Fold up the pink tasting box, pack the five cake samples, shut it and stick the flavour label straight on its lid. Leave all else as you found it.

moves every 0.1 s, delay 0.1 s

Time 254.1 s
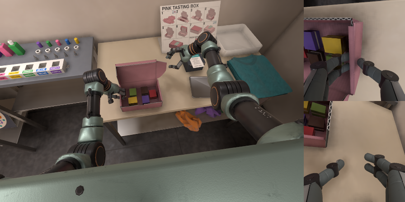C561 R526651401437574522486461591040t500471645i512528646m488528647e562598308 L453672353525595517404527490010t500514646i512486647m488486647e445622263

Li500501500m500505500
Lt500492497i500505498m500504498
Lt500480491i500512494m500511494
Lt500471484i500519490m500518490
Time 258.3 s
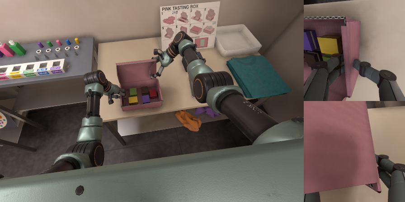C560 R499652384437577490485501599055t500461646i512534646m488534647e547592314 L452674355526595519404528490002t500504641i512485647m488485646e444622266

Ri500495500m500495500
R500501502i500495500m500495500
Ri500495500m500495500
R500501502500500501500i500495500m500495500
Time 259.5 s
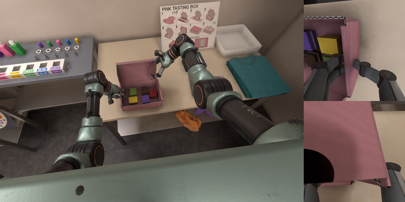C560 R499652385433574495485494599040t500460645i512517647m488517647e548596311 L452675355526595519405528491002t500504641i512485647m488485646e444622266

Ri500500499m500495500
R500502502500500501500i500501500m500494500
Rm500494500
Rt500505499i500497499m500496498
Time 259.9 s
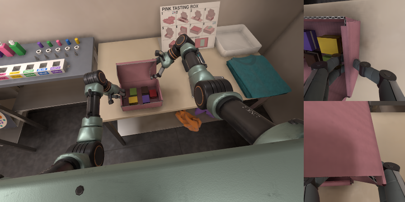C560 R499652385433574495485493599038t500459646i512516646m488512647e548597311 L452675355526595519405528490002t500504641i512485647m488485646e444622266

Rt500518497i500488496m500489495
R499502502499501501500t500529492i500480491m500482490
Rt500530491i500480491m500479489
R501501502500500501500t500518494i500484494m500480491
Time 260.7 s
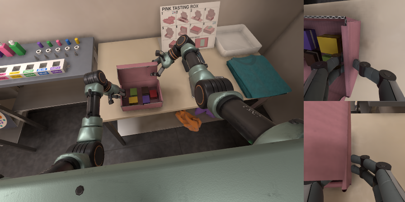C560 R499653385431573495486493599003t500479643i512500642m488498644e549596311 L453675355526595519405528491002t500504640i512485647m488485647e444622265

Rt500519492i500488493m500483490
hold
Rt500521492i500485493m500481490
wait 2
Rt500521491m500480489
R499501500499500500500t500511496i500492496m500490495
R499501500497500500500t500500499i500500499m500500499
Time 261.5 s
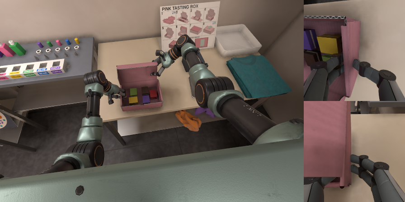C560 R499653385431572495486494599002t500479643i512498644m488497645e549595311 L452675355526595519404528491002t500503640i512485647m488484647e444622265

R499501500496500498500t500499500i500502500m500502500
R500501501497500494500t500498500i500503500m500503500
R504500500498500495500t500497500i500504500m500503500
R512500498500500501500t500492501i500514501m500512500
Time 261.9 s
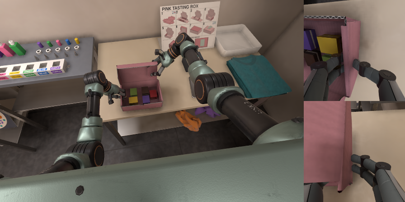C560 R499652385435575492485498599009t500476644i512502644m488501646e548592313 L452675355526595519405528491002t500503640i512485647m488484647e444622265

R521500497503501504500t500480501i500524501m500529499
R529498497508501502500t500474500i500534500m500539498 L503516497
R531497496511501498500t500480500i500528500m500531499
R530497492510501495500t500495501i500515501m500513501
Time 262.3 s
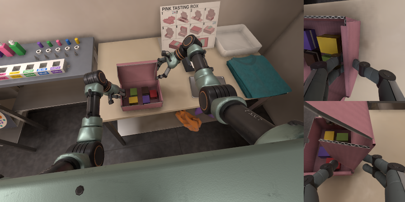C560 R508652384433574498487490599058t500455645i512528645m488531645e553601308 L452675355526595519405528491002t500503640i512485647m488484647e444622265

R524500484505503493500t500505501i500503501m500500501
R515504475496506491500t500509500
R506507468488508489500t500509500m500497501
R501509465483509487500t500508500
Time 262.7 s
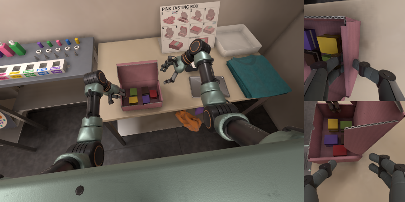C560 R517652375442581504492490599063t500457645i512536646m488536646e558612296 L452675355526595519405528491002t500503640i512485647m488484647e444622266

R500509469484508489500
R500505483490505494500
hold
hold
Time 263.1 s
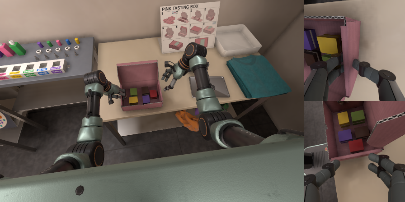C560 R518655364452588494501507600056t500463646i512536646m488535647e555616291 L453675355526595519405528491002t500503640i512485647m488484647e444622266

hold
hold
R500501502
R500502503
R499503504
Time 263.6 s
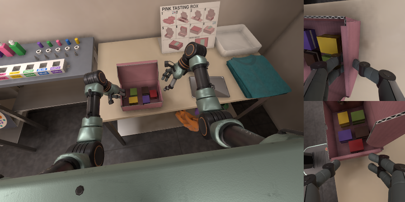C560 R518655365452588494501508600055t500463646i512536646m488535647e554616291 L452675355526595519405528491002t500503640i512485647m488484647e444622266

hold
hold
hold
R497507498t500498500i500502500m500503500 L502514497t500489495i500515495m500515495
R495512496500501500500 L502511497t500499500i500502500m500502500
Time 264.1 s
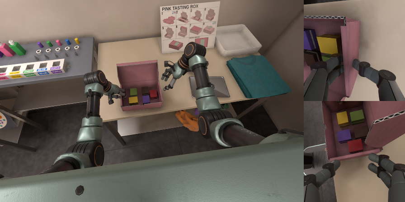C560 R517655365452588494501508600055t500463646i512536646m488535647e554616292 L452675355526595519405528491002t500503640i512485647m488484647e444622265

R496510496 L501508496t500501500i500499500m500499500
Rm500501500 L501505496t500503501i500498500m500498500
L501498497t500504500i500497499m500497499
L501492496t500510501i500494499m500494499
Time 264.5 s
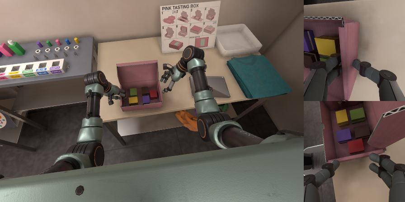C561 R516659363452588494502508600059t500461646i512537646m488538647e553617288 L452676353526595517404528490006t500505641i512482648m488482647e445622263

L500484496499500502500t500524503i500486499m500486499
L498477496t500525504i500486500m500487500
L492470497497497499500i500490500
L483467495494493495500
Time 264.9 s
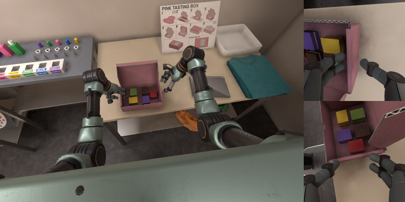C561 R516658363452588494502508600059t500461646i512537646m488538647e553617288 L452670352524596517404526490036t500525644i512471647m488471647e446622264

L471464493492486488500
L463464491490480482500
L462462496487476480500
L469462505485474481500
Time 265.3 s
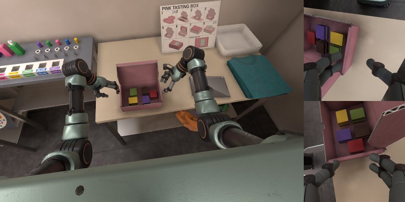C561 R516659363452588494502508600059t500461646i512537646m488538647e553617287 L442655349536593512413538469049t500533645i512467647m488467647e431621265

L480461518483473484500
L489460528481472487500
L495460535479472489500t500501501
L497460538478472490500
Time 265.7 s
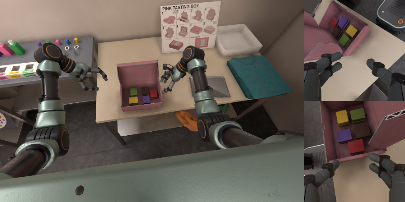C561 R516659363452588494502508600059t500461646i512537646m488538647e554617288 L433639356553584508443543430049t500533645i512467647m488467647e417611276

L500461537479472491500t500501500
L503462536480473491500
L512469531482477493500
L523477525484481494500
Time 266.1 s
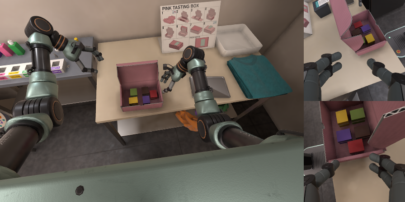C561 R516659362452588494502508600059t500461646i512537646m488538647e554617287 L433623372562578506482521404050t500534646i512467647m488467647e416593293

L535488517488487496500
L545494512490491497500
L551499509492493498500
L552500507493494498500
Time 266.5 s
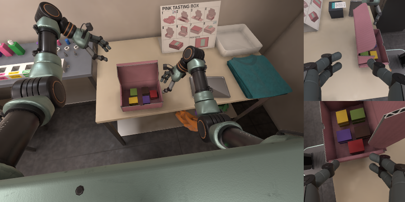C561 R516659362452588494502508600059t500461646i512537646m488538647e554617287 L446617381566575503503502400050t500534645i512467647m488467647e423582301

L552501506496495498500
L549501506499495499500
L530501502
L511499499
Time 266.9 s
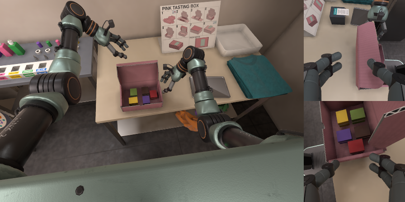C561 R516659362452588494502508600059t500461646i512537646m488538647e553617287 L468617385568573503511495401050t500534645i512467647m488467647e434581303

hold
hold
hold
hold
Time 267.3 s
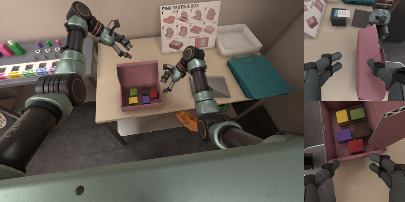C561 R516659362452588494502508600059t500461646i512537646m488538647e554617287 L470617385568573504512495401050t500534645i512467647m488467647e436582303

R501499498
R501498497 L500499497
R500498497
hold
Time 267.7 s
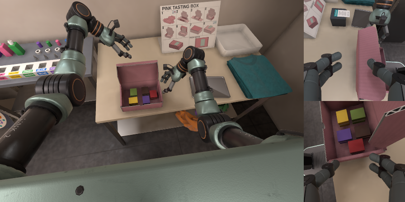C561 R516659362452588494502508600059t500461646i512537646m488538647e553617287 L470617385568573504512495401050t500534645i512467647m488467647e436582302

hold
hold
R497508499
R494517498500499500500
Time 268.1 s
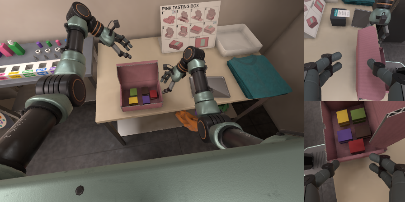C561 R516659362452588494502508600059t500461646i512537646m488538647e554618286 L470617385568573504512495401050t500534645i512467647m488467647e436583302

R493519498
R496514499
R498510499
R500508499
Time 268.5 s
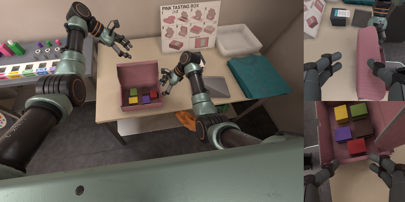C561 R514666362452588493501508600059t500461646i512537646m488538647e552618286 L470617385568573504512495401050t500534645i512467647m488467647e436583302

R500506498
Ri500502501
hold
hold
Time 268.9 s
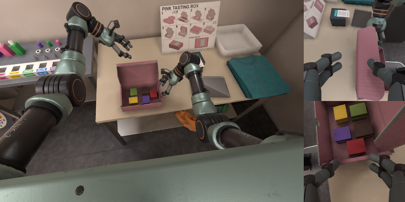C561 R514666363452587494501507600059t500461645i512537646m488538647e552617287 L470617385568573505512495401050t500534645i512467647m488467647e436583303

R501507498i500503502
R501510497
R501511497i500504502
Ri500505502
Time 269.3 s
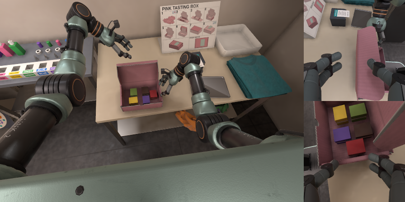C560 R514666363451587494501507600060t500460645i512535646m488538647e552617288 L470617385568573505512495401050t500534645i512467647m488467647e436582303

Ri500506502
hold
Ri500507502
R501512496t500502501 L501505497498499500500
R501513496i500508502 L502515492493499500500
R501514497i500509502 L503522487489499499500
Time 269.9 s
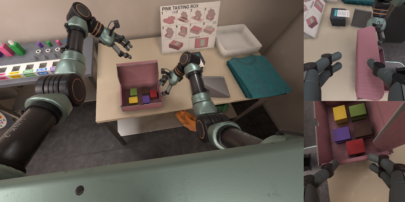C560 R514666363451587495501507600060t500460645i512535646m488538647e552617288 L470618385568573504512494401050t500534645i512467647m488467647e436583304

L503521484488499499500
Rt500502500i500510501 L503517482489500499500
Rt500503500 L503515481490500499500
Ri500511501 L503514481490500499500
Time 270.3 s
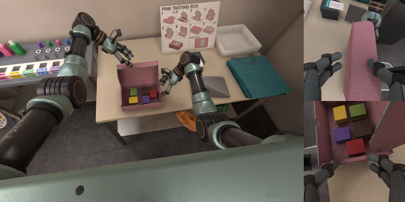C560 R514666364451587494501507600060t500460646i512535646m488538647e552617289 L472626378569572493513479403050t500534645i512467647m488467647e436584303

Ri500512502 L503515480490500499500
L503515480492500499500
Ri500512502 L503516479494500499500
Rt500503501i500513502 L503516479500500500500t500500501
